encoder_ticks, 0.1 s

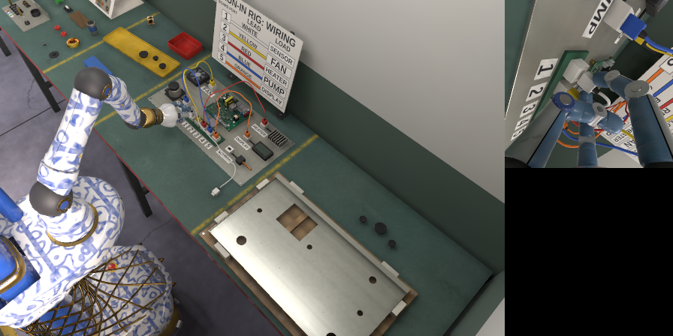R joints -13 45 11 119 33 -47 -21, 634 140 867, 85 -4 -53, 53 2 85, 24, tips 0 29 103, 14 6 147, -15 4 147. Torso joints 522. Base. Camera 64 -827 2118, 38 41 -83, 73 -69 0
1896,2558,2168,3399,2429,1515,1811,24,0,29,103,14,6,147,-15,4,147,522,0,0,2048

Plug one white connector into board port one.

1894,2535,2151,3362,2497,1644,1742,8,0,29,103,-2,-1,139,2,-1,140,521,0,0,2048
